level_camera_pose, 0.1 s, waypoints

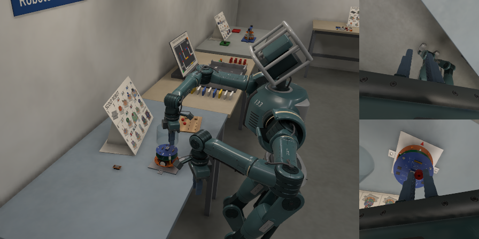R -9 828 1315, 0 100 0, 27 0 -96, 17. L 93 796 942, 0 100 0, -23 0 97, 27. Base. Camera 1819, 2 48 88, 100 -4 0
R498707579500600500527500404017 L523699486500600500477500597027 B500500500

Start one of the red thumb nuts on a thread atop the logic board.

R496711572499600499537499407000 B500501500
